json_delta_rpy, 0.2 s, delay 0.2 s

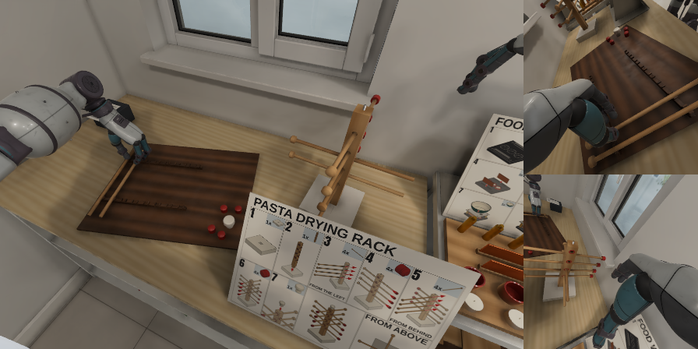R 715 -286 423, 0 1 -100, 78 62 0, 119, tips 21 -14 152, 30 130 153, 6 130 155. L 680 643 65, -2 21 -98, -15 97 21, 18, tips 21 -39 153, 34 -77 154, 9 -77 155. Base. Head 17 48. Camera 189 22 685, 64 19 -74, 29 -96 0

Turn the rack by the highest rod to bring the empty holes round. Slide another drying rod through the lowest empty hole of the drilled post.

{"left": {"position": {"x": -0.9, "y": -0.4, "z": -8.1}}}
